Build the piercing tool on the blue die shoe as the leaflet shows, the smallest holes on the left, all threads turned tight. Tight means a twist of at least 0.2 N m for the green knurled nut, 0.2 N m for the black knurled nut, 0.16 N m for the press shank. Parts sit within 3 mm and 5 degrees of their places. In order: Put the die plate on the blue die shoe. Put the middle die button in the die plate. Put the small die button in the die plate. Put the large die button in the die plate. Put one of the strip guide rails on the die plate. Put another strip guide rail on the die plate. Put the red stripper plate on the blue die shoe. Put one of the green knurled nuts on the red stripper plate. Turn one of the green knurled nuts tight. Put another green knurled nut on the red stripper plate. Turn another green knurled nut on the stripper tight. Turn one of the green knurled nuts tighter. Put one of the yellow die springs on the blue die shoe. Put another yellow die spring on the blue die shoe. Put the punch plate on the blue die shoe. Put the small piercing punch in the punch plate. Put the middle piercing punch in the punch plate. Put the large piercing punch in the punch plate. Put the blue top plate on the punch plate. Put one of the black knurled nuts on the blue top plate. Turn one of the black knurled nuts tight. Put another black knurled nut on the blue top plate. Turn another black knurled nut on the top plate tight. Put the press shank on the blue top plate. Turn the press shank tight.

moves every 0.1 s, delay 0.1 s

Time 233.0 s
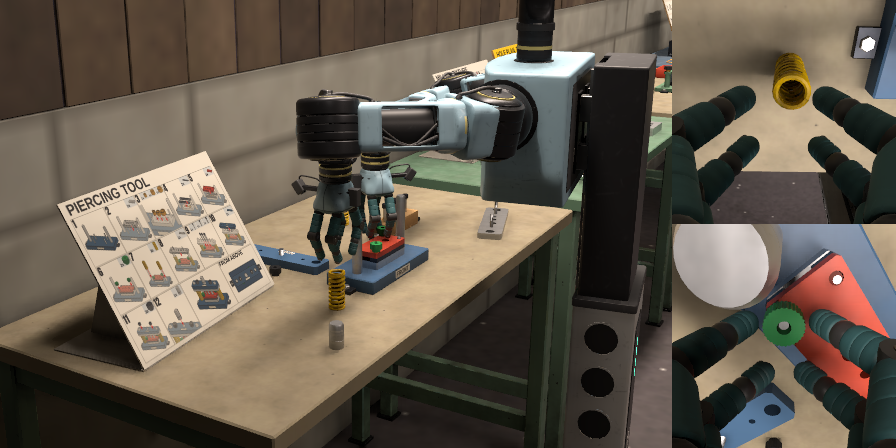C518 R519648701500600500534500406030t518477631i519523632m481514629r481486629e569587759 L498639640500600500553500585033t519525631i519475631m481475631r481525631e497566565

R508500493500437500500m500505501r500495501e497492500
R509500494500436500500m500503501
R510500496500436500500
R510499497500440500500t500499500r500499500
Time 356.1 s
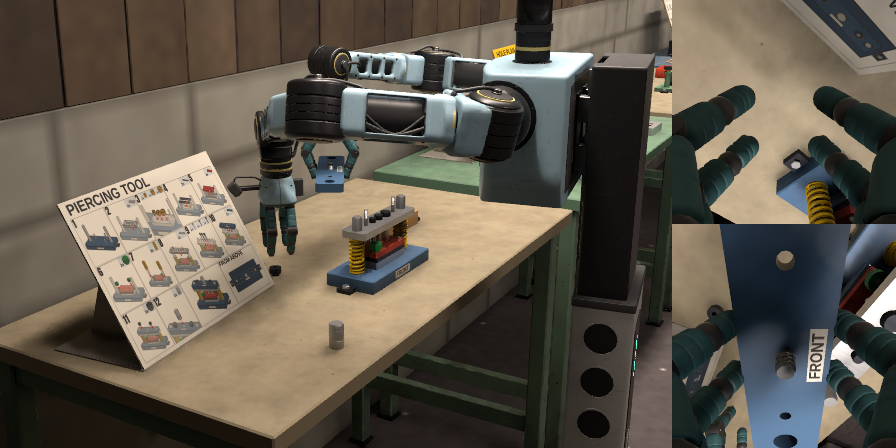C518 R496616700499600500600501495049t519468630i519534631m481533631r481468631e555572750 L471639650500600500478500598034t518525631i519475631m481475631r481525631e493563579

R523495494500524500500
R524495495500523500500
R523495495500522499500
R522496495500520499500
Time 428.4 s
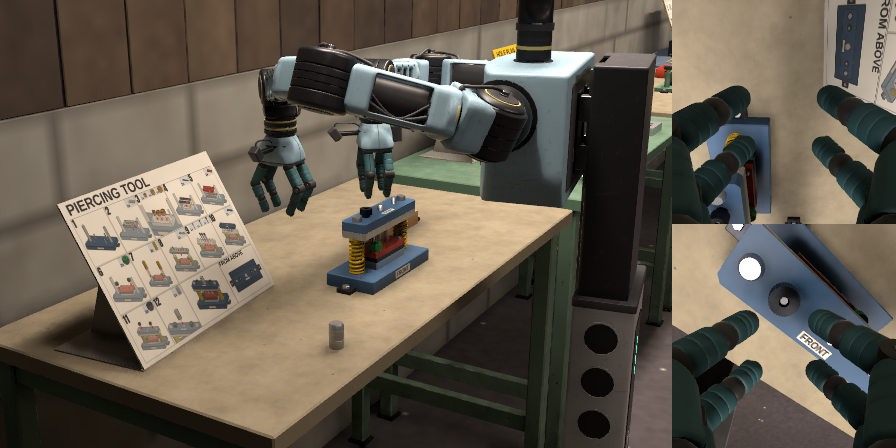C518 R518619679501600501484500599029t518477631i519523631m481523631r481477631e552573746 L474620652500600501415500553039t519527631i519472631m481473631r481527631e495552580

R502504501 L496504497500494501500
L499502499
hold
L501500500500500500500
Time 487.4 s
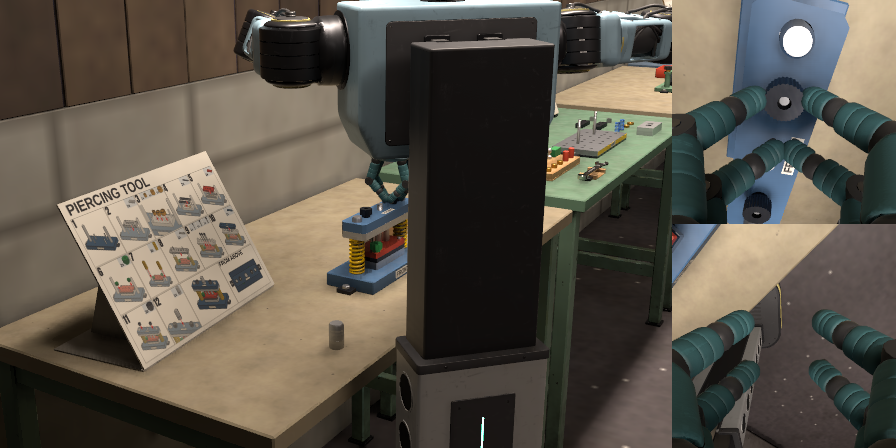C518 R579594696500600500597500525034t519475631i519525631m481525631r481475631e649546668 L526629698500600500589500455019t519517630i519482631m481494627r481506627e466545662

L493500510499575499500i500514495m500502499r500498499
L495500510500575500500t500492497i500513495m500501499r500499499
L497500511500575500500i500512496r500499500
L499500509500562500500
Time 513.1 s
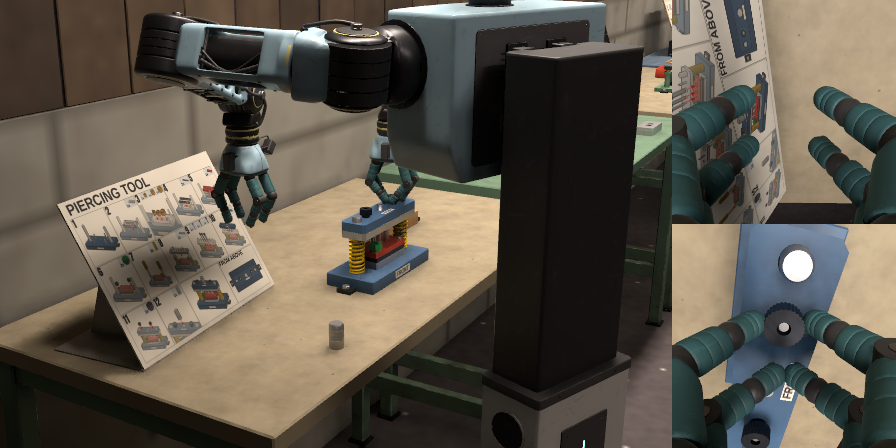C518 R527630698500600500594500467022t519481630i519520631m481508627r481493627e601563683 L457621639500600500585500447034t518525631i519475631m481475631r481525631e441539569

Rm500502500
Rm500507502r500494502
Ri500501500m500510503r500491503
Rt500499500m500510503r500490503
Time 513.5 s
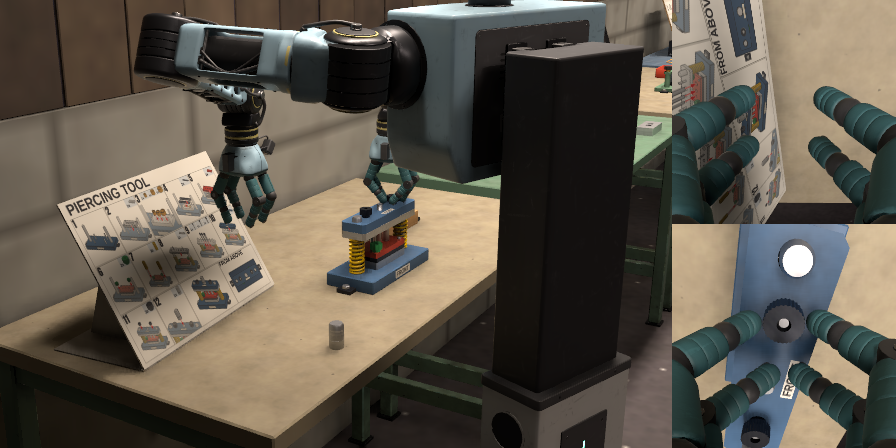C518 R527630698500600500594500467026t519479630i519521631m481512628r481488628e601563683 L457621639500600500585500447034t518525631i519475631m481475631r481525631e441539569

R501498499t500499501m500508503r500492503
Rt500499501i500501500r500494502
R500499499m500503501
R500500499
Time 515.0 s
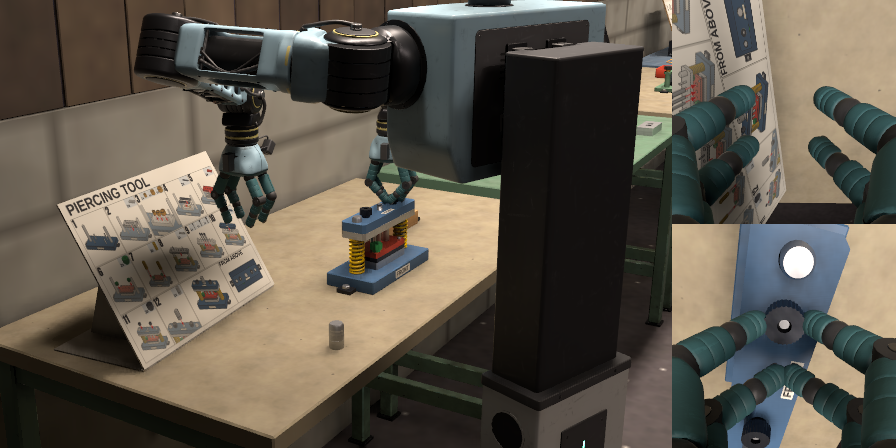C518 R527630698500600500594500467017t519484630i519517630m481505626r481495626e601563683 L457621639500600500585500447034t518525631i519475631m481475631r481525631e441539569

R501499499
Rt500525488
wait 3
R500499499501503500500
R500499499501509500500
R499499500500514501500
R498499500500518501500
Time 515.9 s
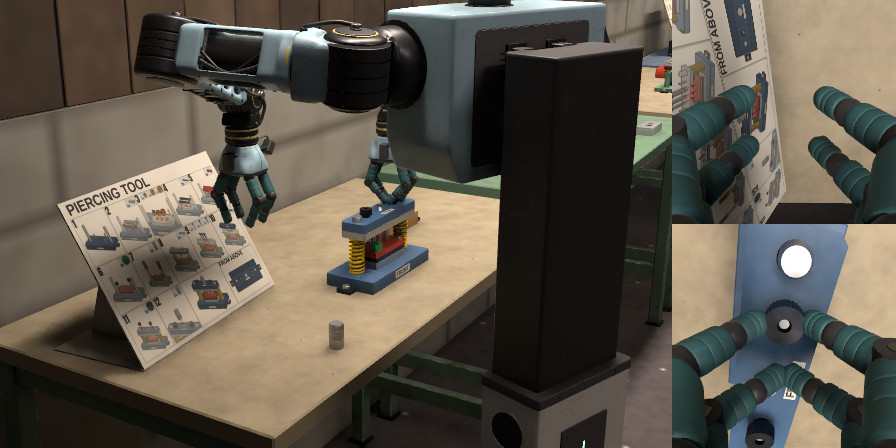C518 R526630698500600500593500462017t519484630i519517630m481505626r481495626e601563683 L457621639500600500585500447034t518525631i519475631m481475631r481525631e441539569

R498498500500519500500
R498499500500520500500
R498499500500517500500
R499499500
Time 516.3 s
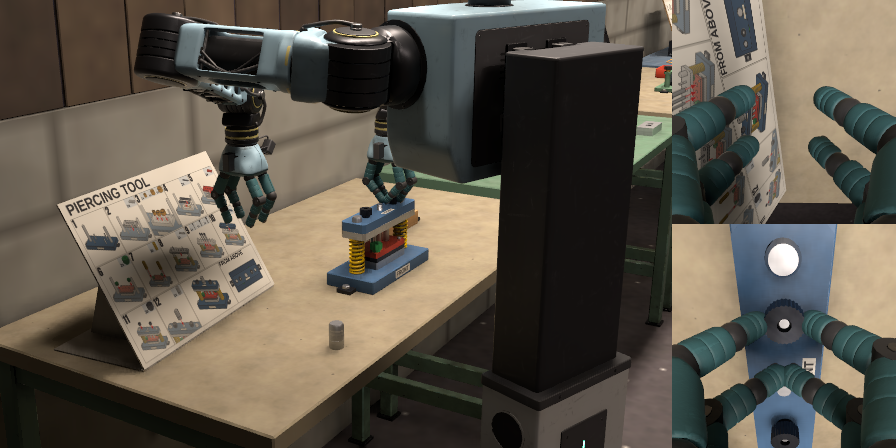C518 R526630698500600500583500444017t518484630i519517630m481505626r481495626e600563683 L457621639500600500584500447034t518525631i519475631m481475631r481525631e441539569

hold
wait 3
Rt500513495i500479491m500487493r500513493
Rt500499500i500499500m500501500r500501500
Rt500498500i500502500m500502500r500498500
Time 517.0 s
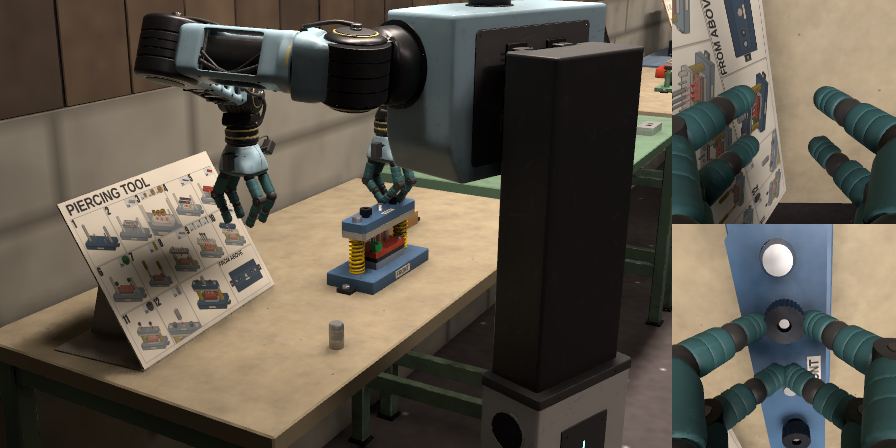C518 R525630698500600500579500439018t518483630i519518631m481505626r481495626e600564683 L457621639500600500584500447034t518525631i519475631m481475631r481525631e441539569

R501499499t500496500i500504500m500503500r500496500
hold
hold
Rt501500500i500500499m500508502r500492502
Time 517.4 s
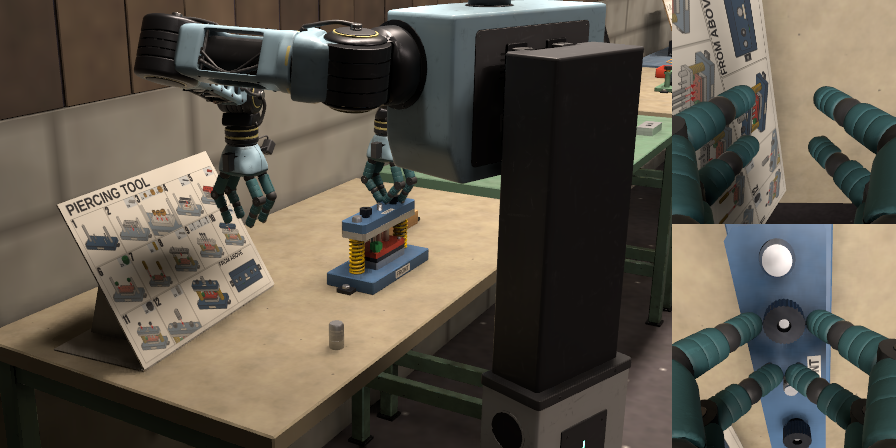C518 R525630698500600500579500439026t518479630i519521631m481508626r481491627e600564683 L457621639500600500584500447034t518525631i519475631m481475631r481525631e441539569

Rt501500500i500500501m500510503r500490503
R500495499t501494501i500506501m500516504r500484504
R500487498t500493501m500513503
R499480493500496500500i500505500r500491502
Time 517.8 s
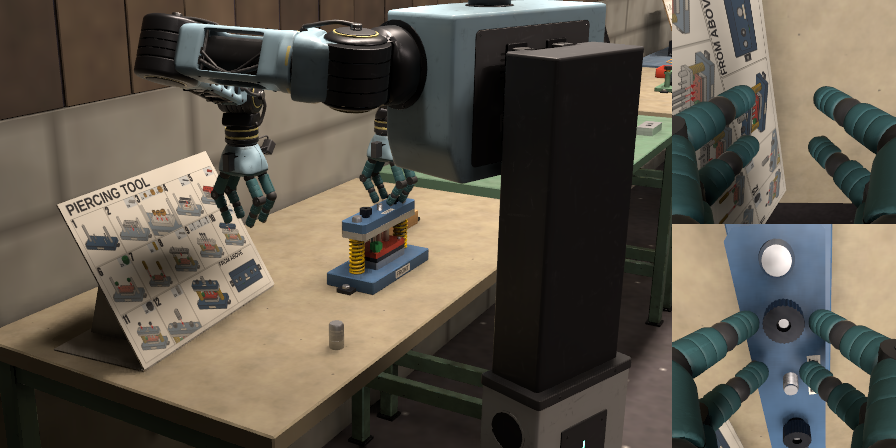C518 R525629698500600500579500439032t519476631i519524631m481521630r481479630e600564683 L457621639500600500584500447034t518525631i519475631m481475631r481525631e441539569

R497477484500489500500m500505501
R494481472500478500500
R490487458500465500500
R488494448500454500500r500499500
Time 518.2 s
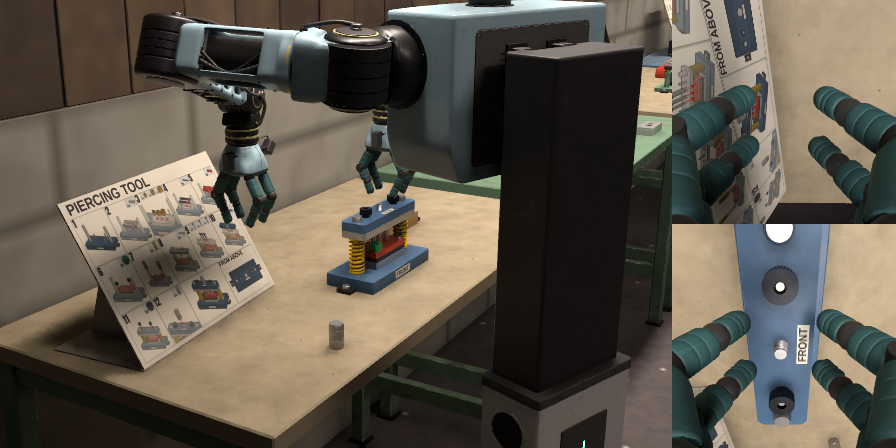C518 R524623693499600500587501451039t518472631i519528631m481527631r481473631e600562684 L457621639500600500585500447034t518525631i519475631m481475631r481525631e441539569

R486498442500446500500
R486499440500441500500e478500499
R486499440500439500500e476499499
R486499440500438500500e473499498
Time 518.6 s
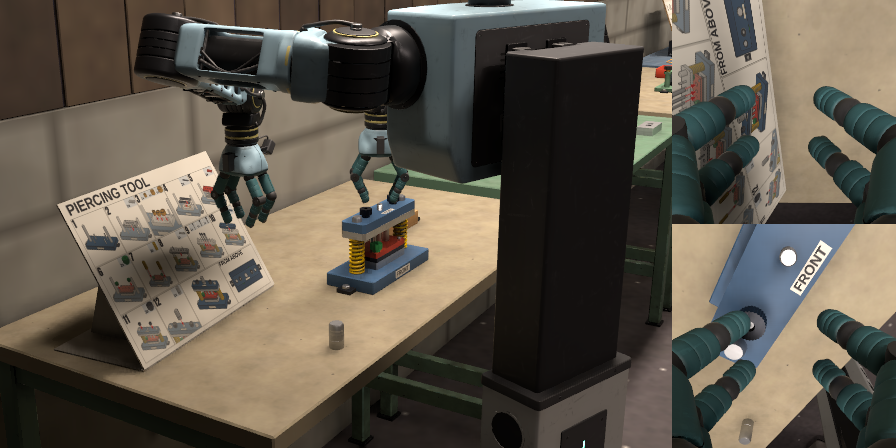C518 R519622675500600500600500508039t518472631i519528631m481527631r481472631e596562684 L457621639500600500584500447034t518525631i519475631m481475631r481525631e441539569

R486500440499438500500
R486500439499438500500
R486499439499438500500
R486499439500438500500
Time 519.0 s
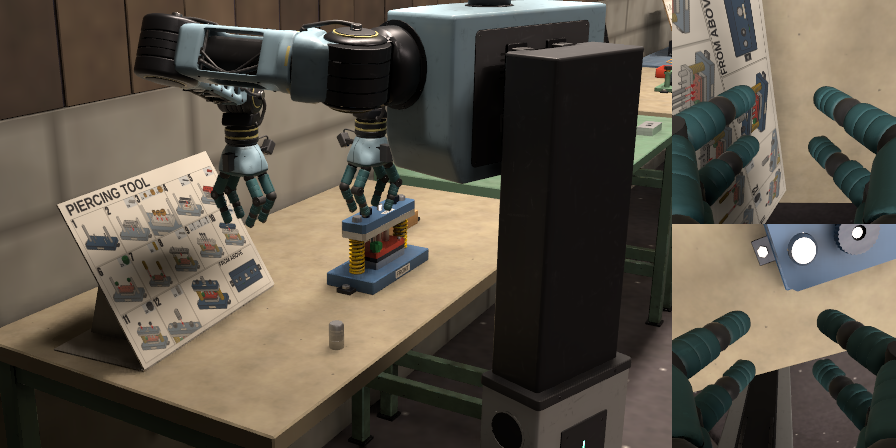C518 R514622656500600500572500570039t518472631i519528631m481527631r481472631e587562683 L457621639500600500584500447034t518525631i519475631m481475631r481525631e441539569

R486499439500439500500
R486499440500439500500
R487499440499438500500
R487501440499438500500
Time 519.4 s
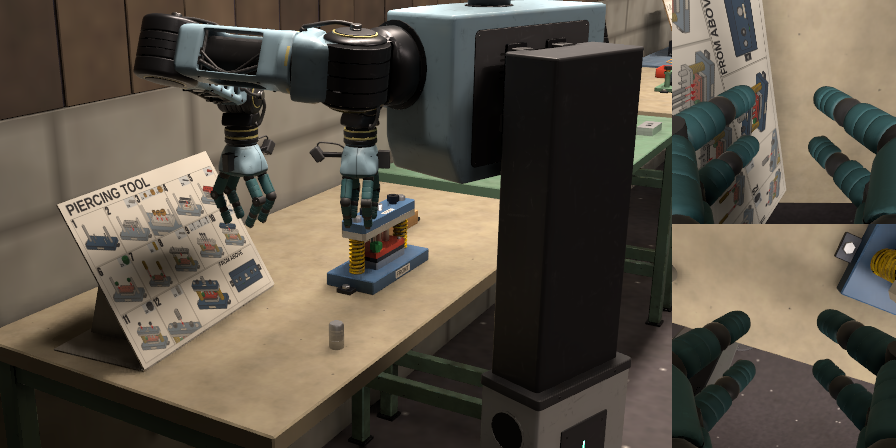C518 R509622637500600500511500599039t518472631i519528631m481527631r481472631e574562679 L457621639500600500584500447034t518525631i519475631m481475631r481525631e441539569

R487503439499438500500
R487513440499440500500
R487527441499444500500
R488542447499452501500
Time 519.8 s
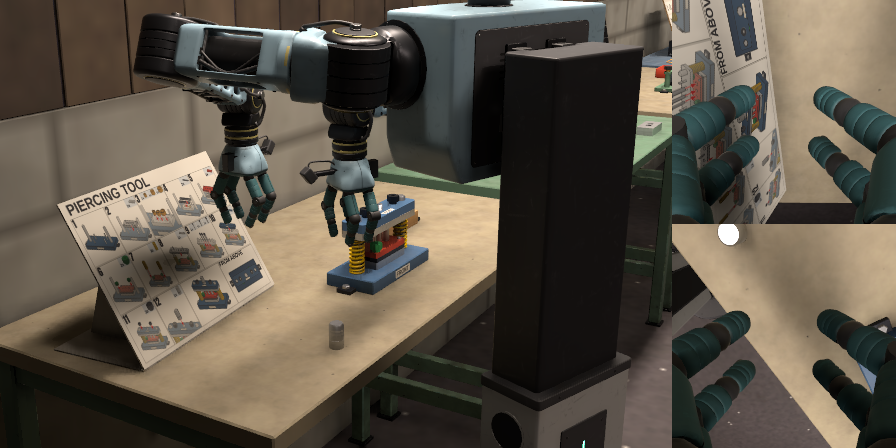C518 R504624618501600500446500584039t518472631i519528631m481527631r481472631e560561672 L457621639500600500584500447034t518525631i519475631m481475631r481525631e441539569

R491552457499463501500
R495552470499476501500
R498544484500487501500
R500531493
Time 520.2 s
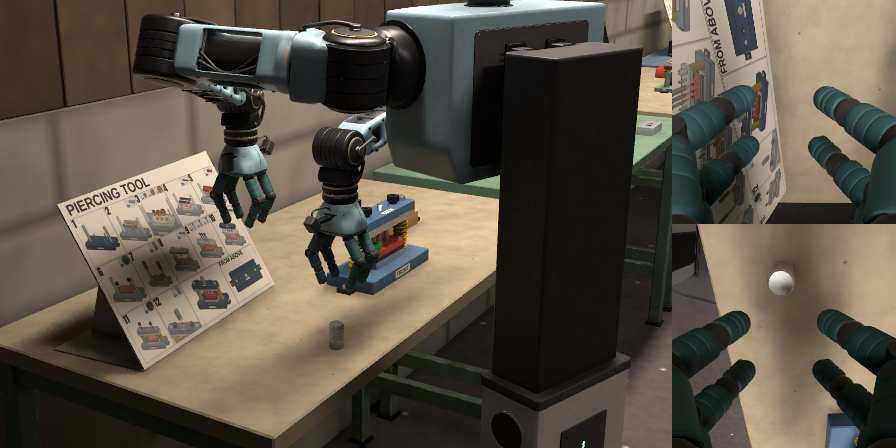C518 R501640604502600500417501556039t518472631i519528631m481527631r481472631e550567661 L457621639500600500584500447034t518525631i519475631m481475631r481525631e441539569

hold
R501507500
R502502500499500501500
hold
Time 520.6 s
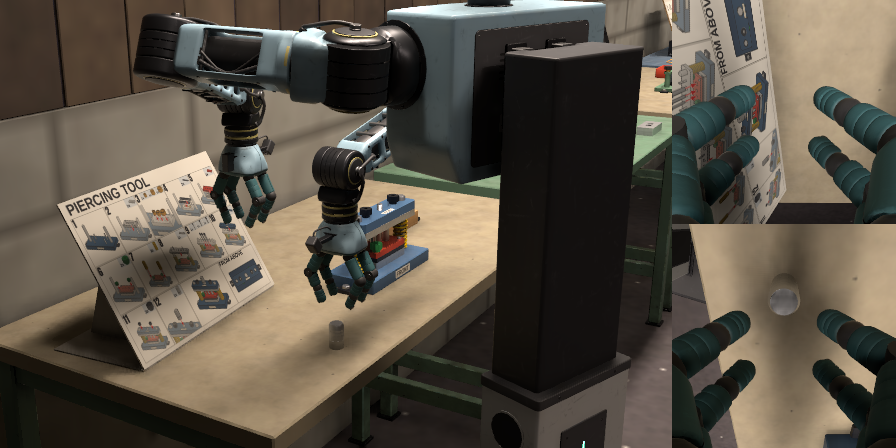C518 R500646603501600500415501553039t518472631i519528631m481527631r481472631e549570658 L457621639500600500584500447034t518525631i519475631m481475631r481525631e441539569

hold
R502503500
R501507500
R502514501
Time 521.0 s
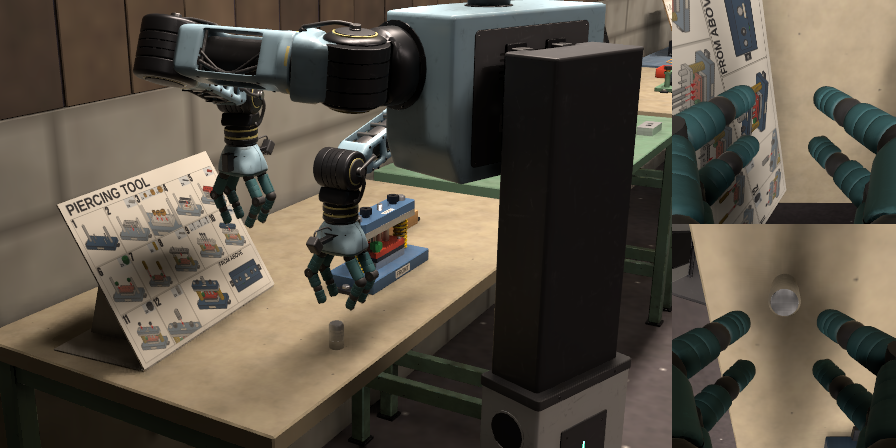C518 R501646603500600500415501553039t518472631i519528631m481527631r481472631e549570658 L457621639500600500584500447034t518525631i519475631m481475631r481525631e441539569

R502520501500500501500
R502525501
R502527500t500506500i500494500m500494500r500506500
R502522500t500512500i500488500m500488500r500512500
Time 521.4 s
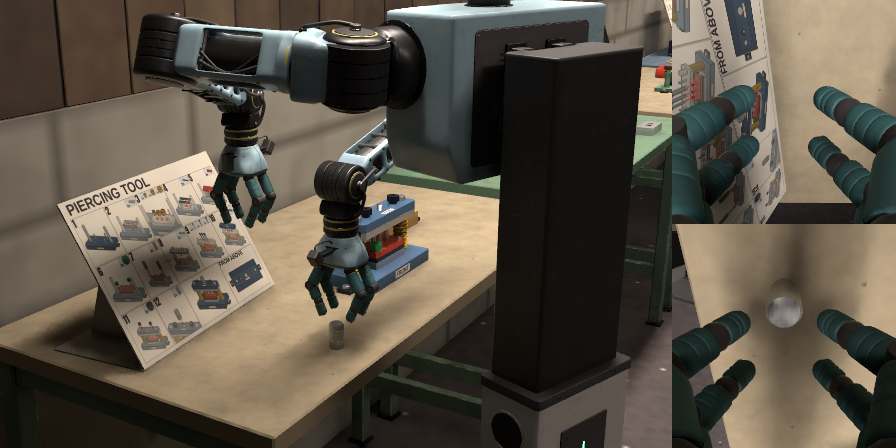C518 R501653603500600500415500553039t518472631i519528631m481527631r481472631e550573657 L457621639500600500585500447034t518525631i519475631m481475631r481525631e441539569

R501516500t500512500i500488500m500487500r500512500
R501509500t500502499i500496499m500496499r500504499
Rt500506498i500488496m500489496r500511496
Rt500513494i500478490m500481491r500519491
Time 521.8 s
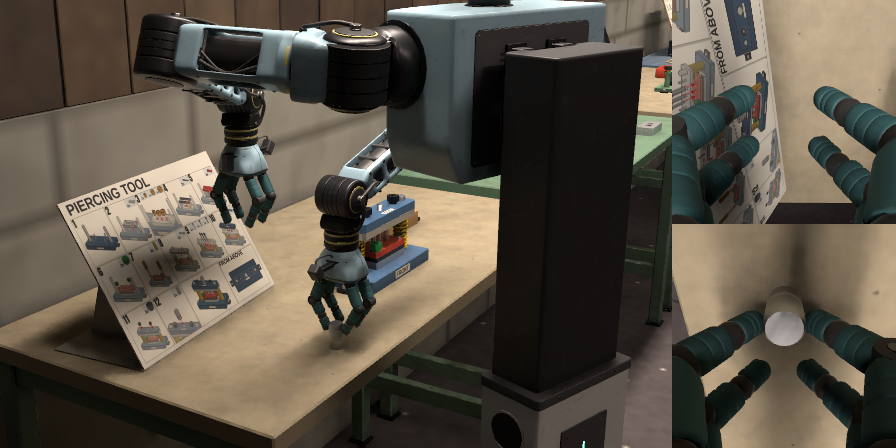C518 R501658603500600500415500553022t518481631i519520632m481516631r481483631e550575655 L457621639500600500585500447034t518525631i519475631m481475631r481525631e441539569

Rt500518492i500474487m500477488r500523488
Rt500517493i500475488m500484491r500516491
Rt500518493i500473488m500487493r500514493
hold
R501499500
R501494500
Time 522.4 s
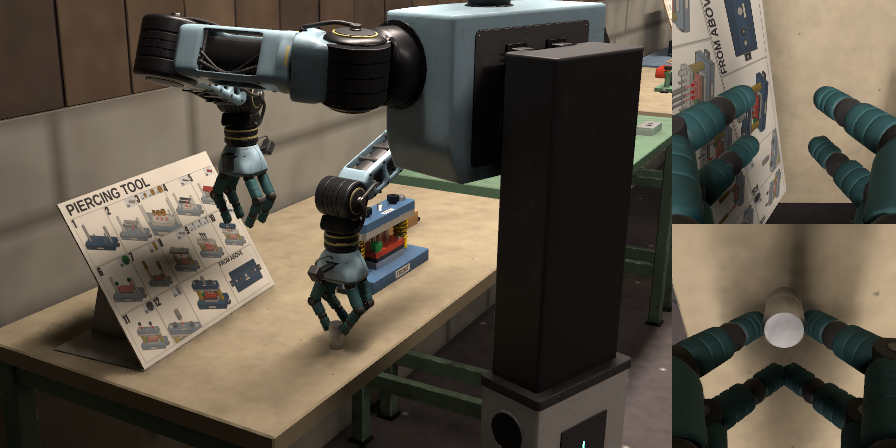C518 R501658603500600500415500553019t518483630i519518631m481505626r481494626e550575655 L457621639500600500584500447034t518525631i519475631m481475631r481525631e441539569

R502486501
R503472506
R505459514
R508449528500499500500
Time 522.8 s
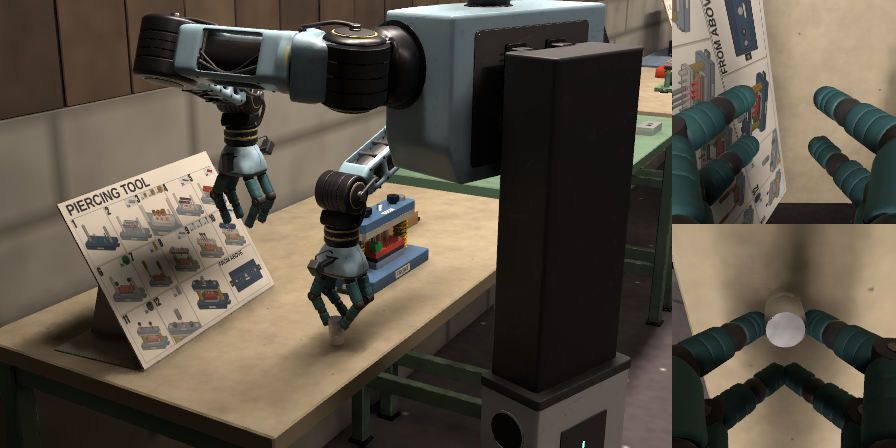C518 R501655604500600499416500553019t518483630i519518631m481505626r481495626e550574657 L457621639500600500585500447034t518525631i519475631m481475631r481525631e441539569

R511442541500498500500e522470538
R514440554500497500500
R516439563501496499500
R517439567501496499500t500516494i500472486
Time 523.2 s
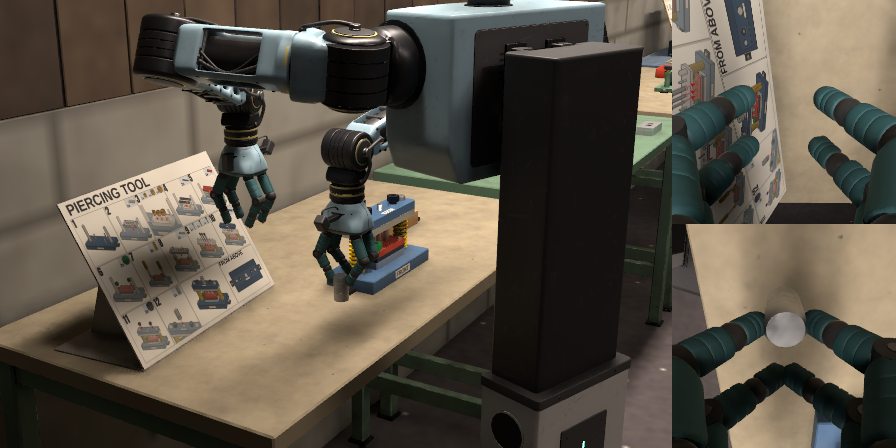C518 R503638615499600499415499552019t518483630i519518631m481506626r481495626e556564668 L457621639500600500584500447034t518525631i519475631m481475631r481525631e441539569

R517439568501496499500
R517443568500497499500
R517448569500497499500
R517461569500497499500
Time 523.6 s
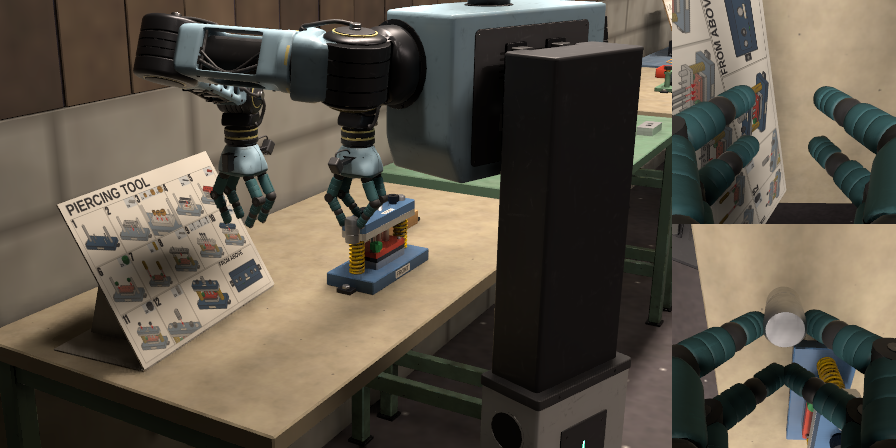C518 R509619637499600500413499548019t518483630i519518631m481506626r481495626e571552680 L457621639500600500585500447034t518525631i519475631m481475631r481525631e441539569

R518473569500496499500
R518486569
R518493569501496500500
R517497569501497500500
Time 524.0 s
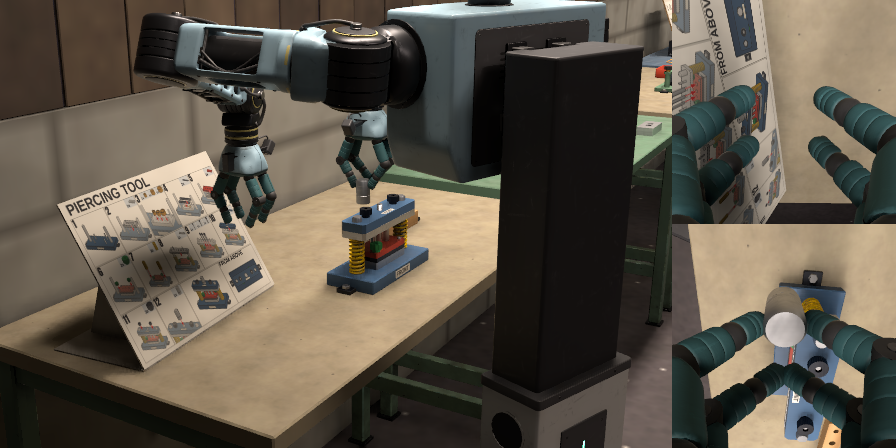C518 R514609659500600499411500545019t518483630i519518631m481506626r481495626e586547685 L457621639500600500584500447034t518525631i519475631m481475631r481525631e441539569

R517499568501496500500
R517499565
R516502560501497500500
R513509548
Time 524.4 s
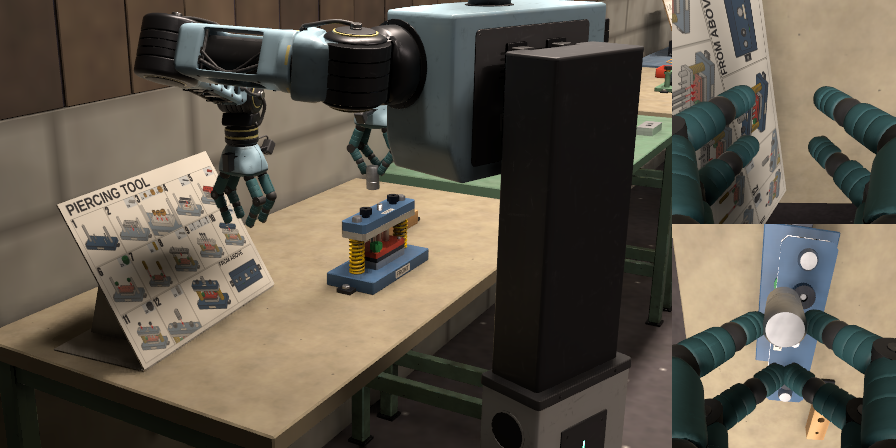C518 R519608681499600499409500542019t518483630i519518631m481506626r481495626e596546686 L457621639500600500585500447034t518525631i519475631m481475631r481525631e441539569

R509518534501498500500
R506522520
R503521509
R501513502
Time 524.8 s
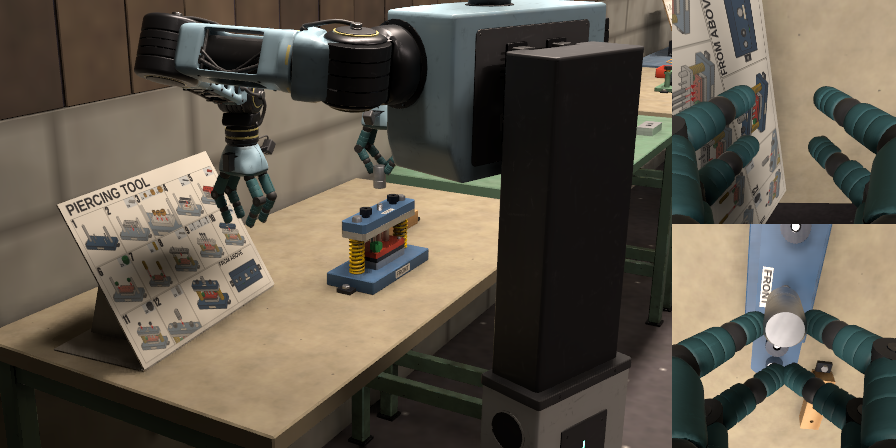C518 R523613694500600499408500540019t518483630i519518631m481506626r481495626e599548686 L457621639500600500584500447034t518525631i519475631m481475631r481525631e441539569

hold
hold
R501500499
hold
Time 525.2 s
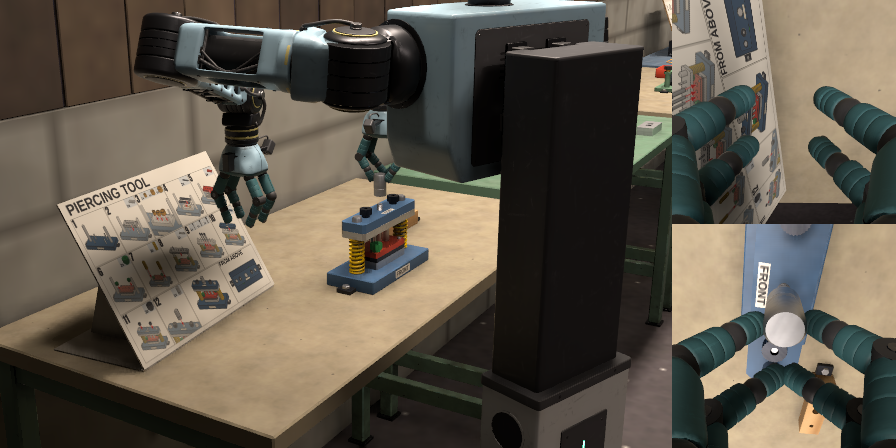C518 R523617695500600500408500539019t518483630i519518631m481506626r481495626e598549686 L457621639500600500584500447034t518525631i519475631m481475631r481525631e441539569

hold
R500502498
R500506498
R500508498
R501509498
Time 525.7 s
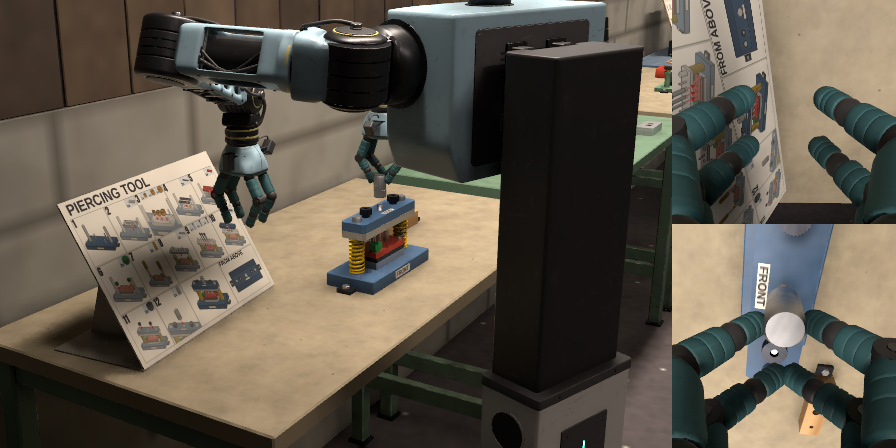C518 R523617695500600500408500539019t518483630i519518631m481506626r481495626e598549686 L457621639500600500584500447034t518525631i519475631m481475631r481525631e441539569

R501508498
R501507498
R501506499
R501504499
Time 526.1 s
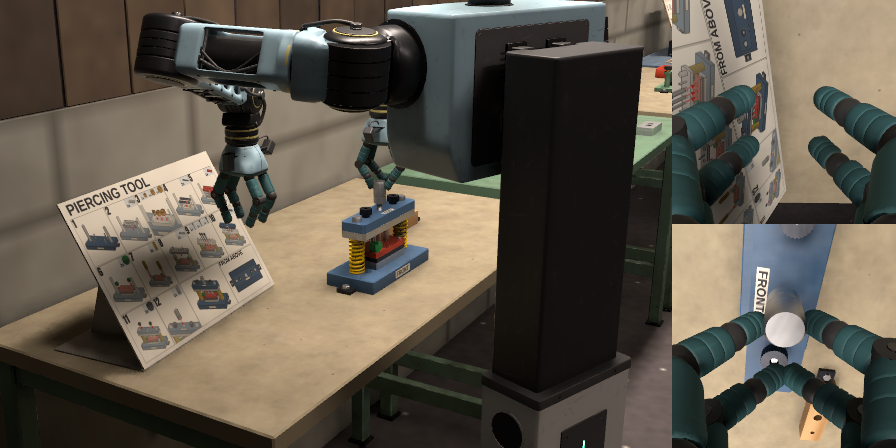C518 R523620695500600500408500539019t518483630i519518631m481506626r481495626e598551686 L457621639500600500584500447034t518525631i519475631m481475631r481525631e441539569

hold
hold
hold
R500500499t501519492i500468482m500482490r500517490
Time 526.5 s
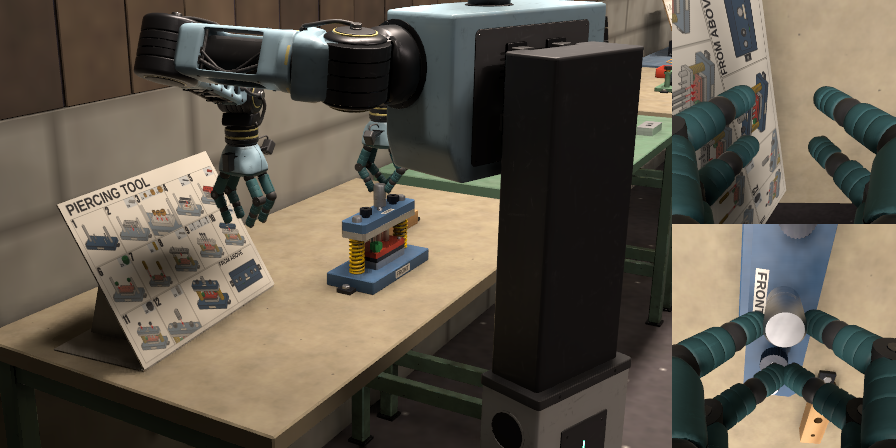C518 R523622695500600500408500539019t518483630i519518631m481506626r481495626e598551686 L457621639500600500584500447034t518525631i519475631m481475631r481525631e441539569

R500501499t501524489i500462476m500477485r500523485
R500502499t500525488i500461475m500476484r500524484
R501502498500503500500
R504501497500523500500
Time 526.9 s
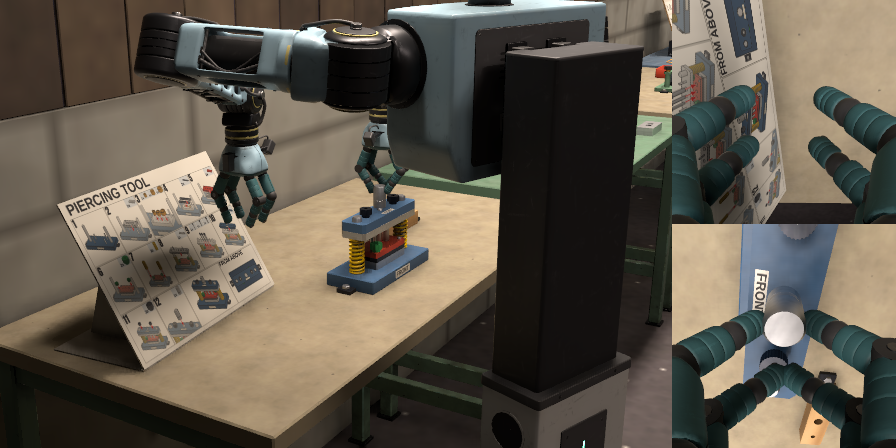C518 R523623694500600500408500540018t519483630i519517631m481505626r481495626e598551686 L457621639500600500584500447034t518525631i519475631m481475631r481525631e441539569

R506501495500545500500
R508501493499562500500e505500500
R508501491499570500500
R506501489499573500500
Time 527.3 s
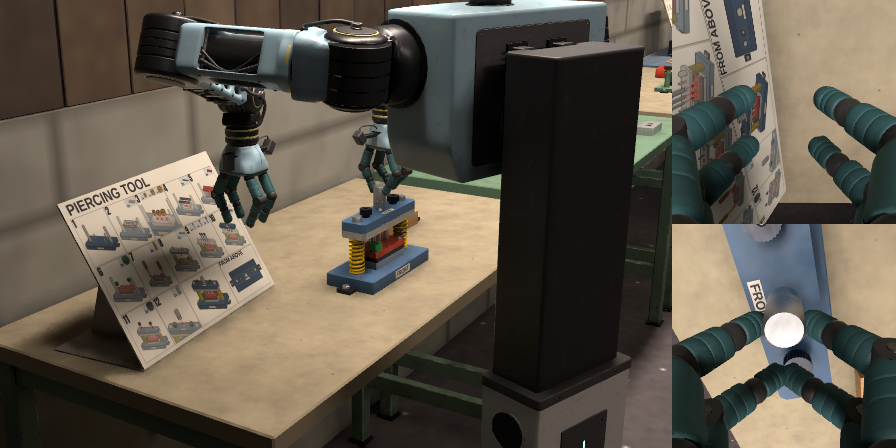C518 R524623693499600500436500577018t518483630i519517631m481505626r481495626e599552686 L457621639500600500584500447034t518525631i519475631m481475631r481525631e441539569

R504501488500574499500
R502501488500575499500
R499501488500575499500
R497501489500575500500
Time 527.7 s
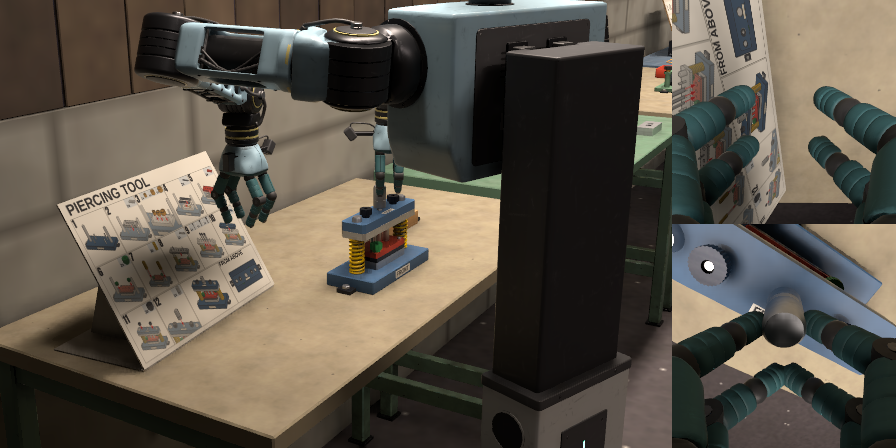C518 R525623690500600500513500599018t518483630i519517631m481505626r481495626e601552686 L457621639500600500584500447034t518525631i519475631m481475631r481525631e441539569

R495501490500574500500
R493501491500574500500e491502500
R492501493500574500500e490502500
R491501495500575500500
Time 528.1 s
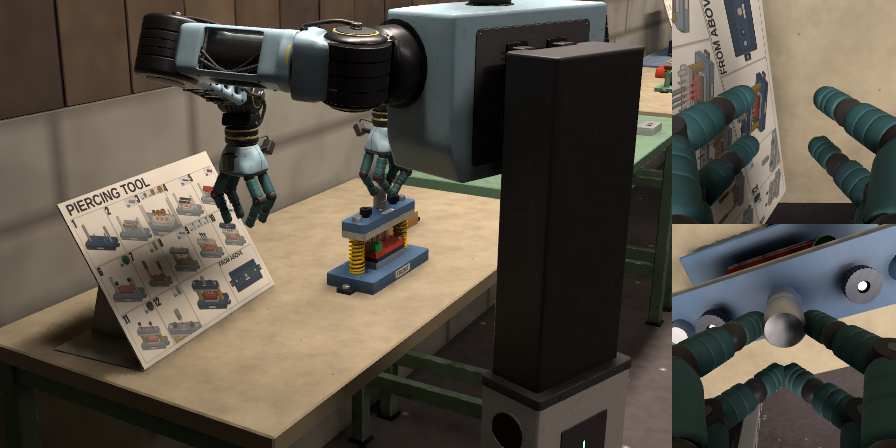C518 R523623687500600501581500558018t518483630i519517630m481505626r481495626e599554685 L457621639500600500585500447034t518525631i519475631m481475631r481525631e441539569

R490501497499575500500
R490501500499575500500
R490501502500574500500
R491501504500574500500
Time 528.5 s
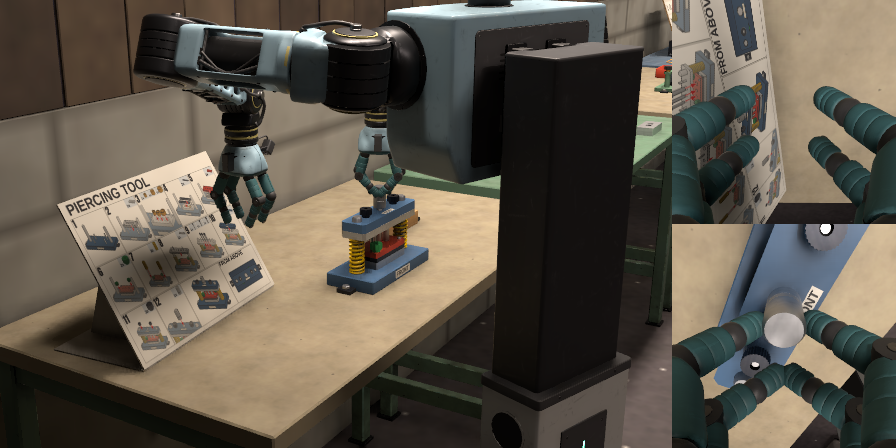C518 R520623686500600500598500479018t518483630i519517630m481505626r481495626e596555685 L457621639500600500585500447034t518525631i519475631m481475631r481525631e441539569

R492501506500574500500
R494501508500575500500
R496501509500575500500
R498501510500575500500
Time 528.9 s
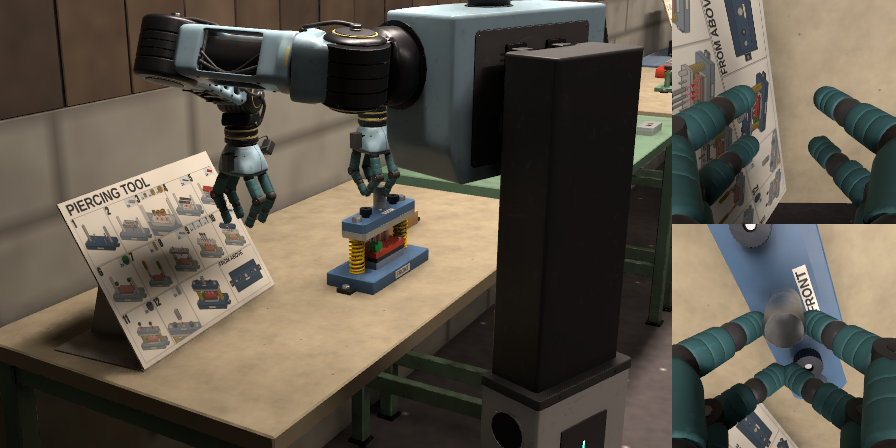C518 R517623688500600500551500414018t518483630i519517630m481505626r481495626e593557685 L457621639500600500584500447034t518525631i519475631m481475631r481525631e441539569

R500501510500575500500
R502501510500574500500e499503499
R504501510501571500500t500519492i500469484m500481489r500519489
R504501506501552500500t500507498i500489496m500493497r500507497
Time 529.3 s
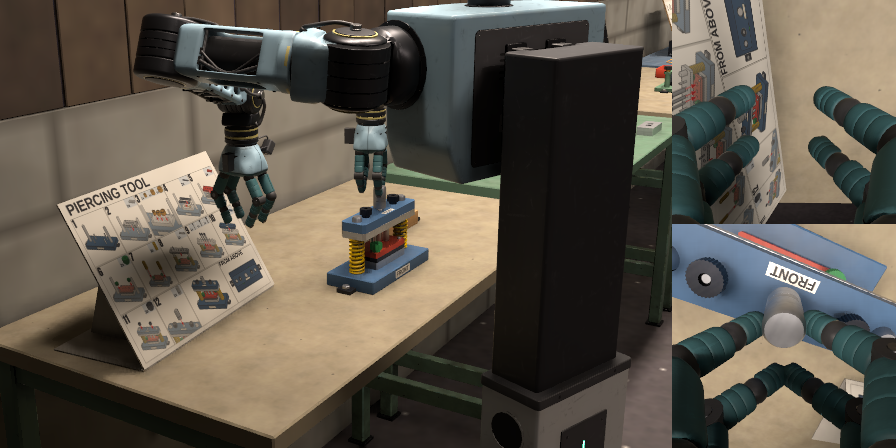C518 R516623692500600500472500404018t518483630i519517630m481505626r481495626e592559684 L457621639500600500584500447034t518525631i519475631m481475631r481525631e441539569

R503500503t500499500i500501500m500501500r500499500
Rt500497500i500503500m500503500r500497500
R501500499500500500500t500497500i500504500m500503500r500497500
R499500496500478500500
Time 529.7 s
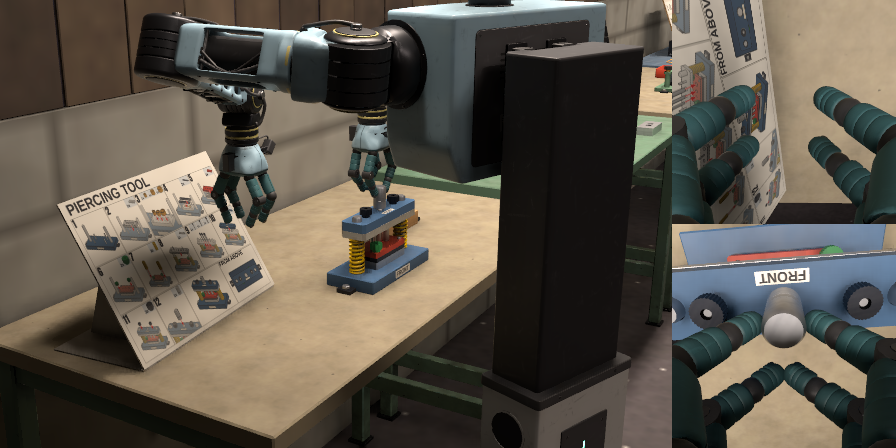C518 R517623693501600500441500419023t518480630i519520631m481507627r481493627e593559684 L457621639500600500584500447034t518525631i519475631m481475631r481525631e441539569

R498499493500455500500i500501500m500503500r500497500
R498499490500438500500m500509502r500491502
R499499488500430500500m500511503r500490503
R502499488500427500500t501499500m500510503r500491503
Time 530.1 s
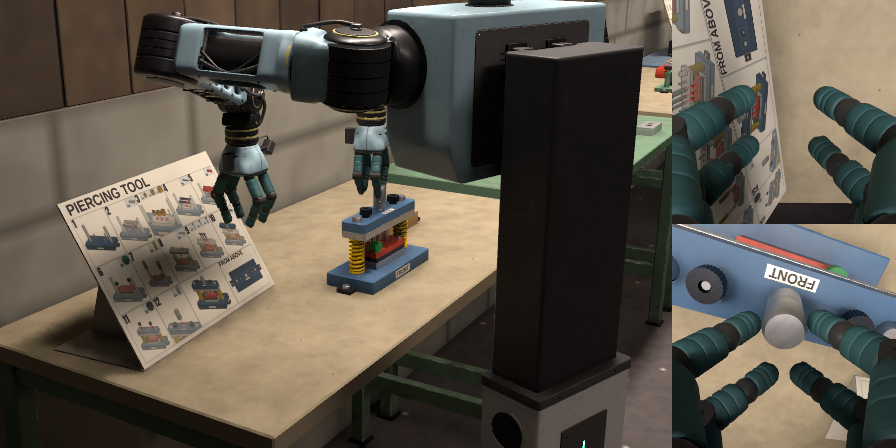C518 R516623691501600500484500401027t518479631i519522631m481513628r481487628e592559684 L457621639500600500584500447034t518525631i519475631m481475631r481525631e441539569

R504499488500426500500r500494502
R506499489500426500500m500504501r500496501
R508499490500426500500r500497501
R509500492500426500500e506492502
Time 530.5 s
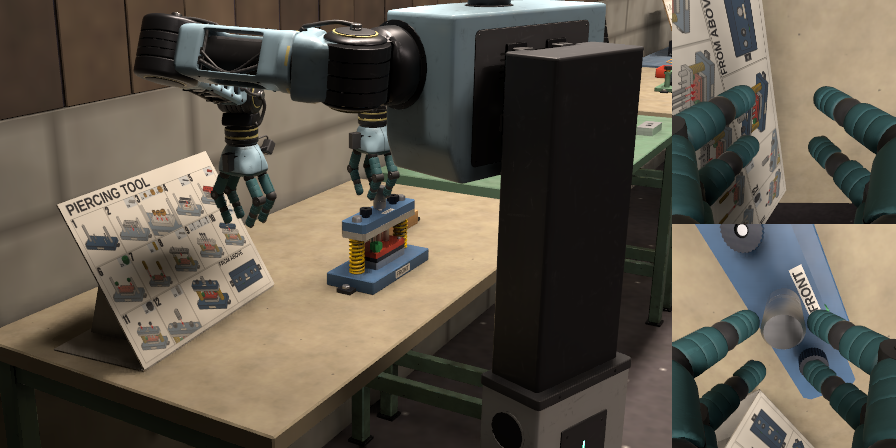C518 R517623688500600501553500415028t519478631i519522631m481521630r481480630e593557685 L457621639500600500584500447034t518525631i519475631m481475631r481525631e441539569

R511500494499426500500i500501500
R512500496500426500500
R512499498500426500500
R512499500500425500500
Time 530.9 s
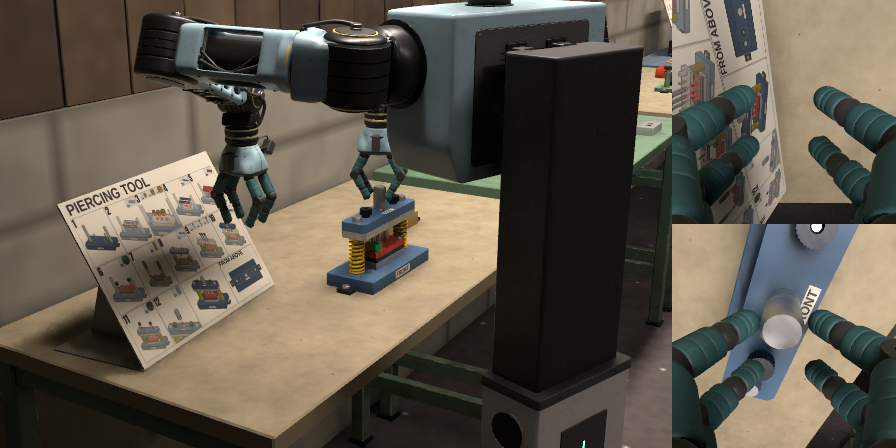C518 R520623686500600500600500491029t519478631i519523631m481522631r481478631e596555685 L457621639500600500584500447034t518525631i519475631m481475631r481525631e441539569

R512500503500425500500
R510500505500426500500
R509499507500426500500
R507499508500426500500
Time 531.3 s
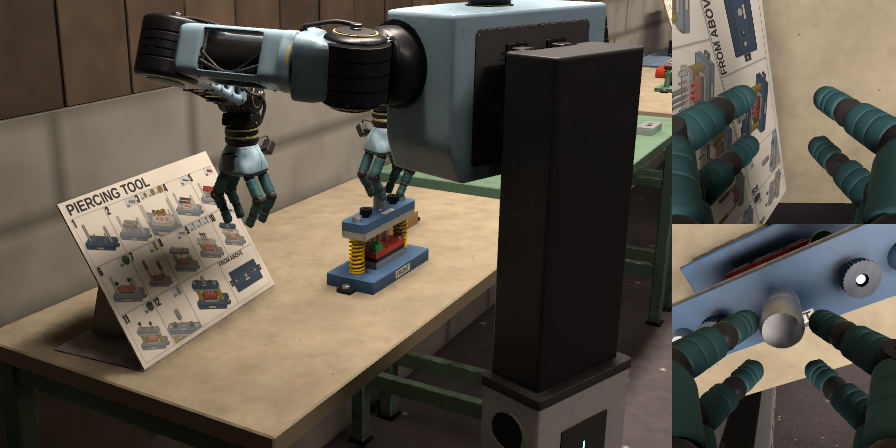C518 R524623687500600500581500559029t519478631i519523631m481522631r481478631e599554685 L457621639500600500584500447034t518525631i519475631m481475631r481525631e441539569

R505499510500426500500
R503500510500426500500
R501500511500426500500e496494501
R498500510500425500500
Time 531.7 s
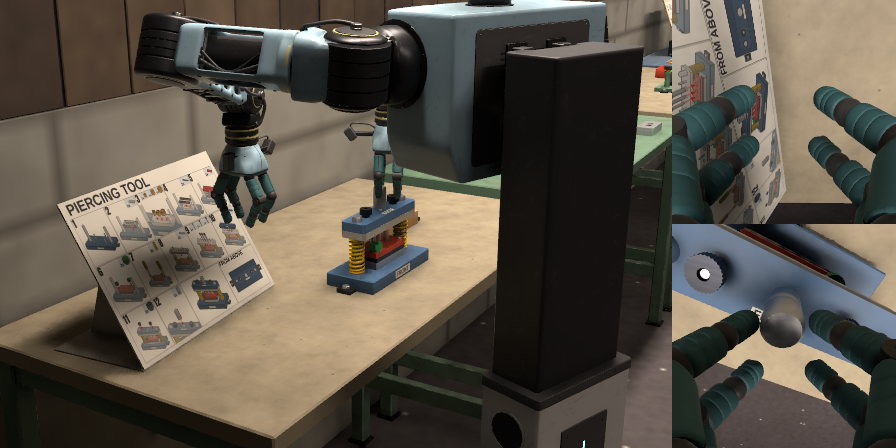C518 R525623690500600500512500599029t519478631i519523631m481522631r481478631e601553686 L457621639500600500584500447034t518525631i519475631m481475631r481525631e441539569

R496499510500425500500
R494499508500425500500
R493499506500430500500t500504500i500496500m500496500r500505500
R494499504501449500500
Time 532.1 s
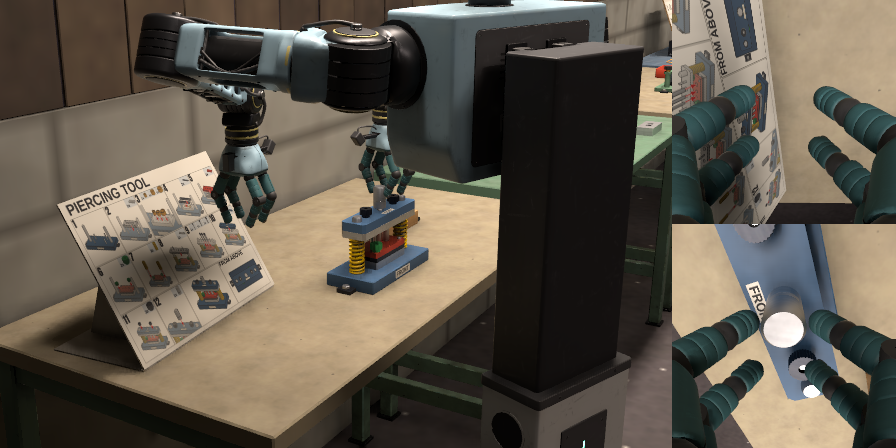C518 R524623694500600499427501569029t519478631i519523631m481522631r481478631e599551686 L457621639500600500584500447034t518525631i519475631m481475631r481525631e441539569

R497499502501471500500t500504501i500496501
Rt500503500i500494499m500495499r500507498
Rt500511496i500482493m500483494r500517493
Rt500516493i500474488m500476489r500524488
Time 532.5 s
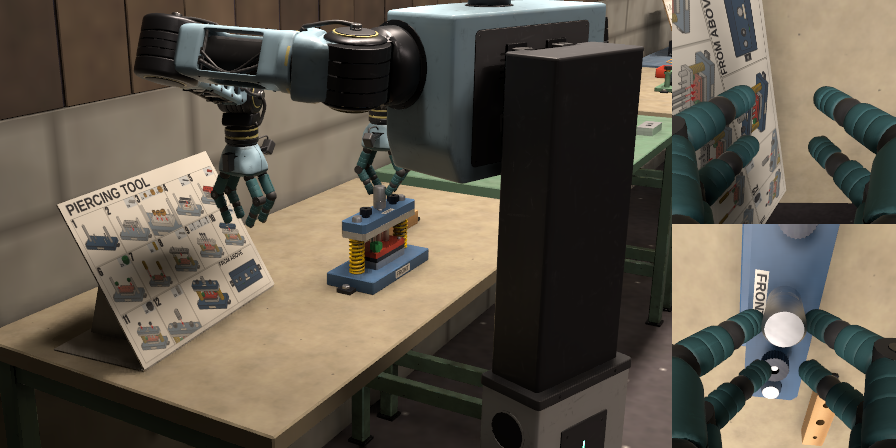C518 R523623695500600500408500540022t519481631i519519631m481516630r481485630e597551686 L457621639500600500584500447034t518525631i519475631m481475631r481525631e441539569

Rt500512494i500480491m500486493r500514493
Rt499508497i500485494m500498499r500503499
Rt499506498i500488496m500501501r500499501
R502499498500512500500t500505498i500490496m500502501r500498501
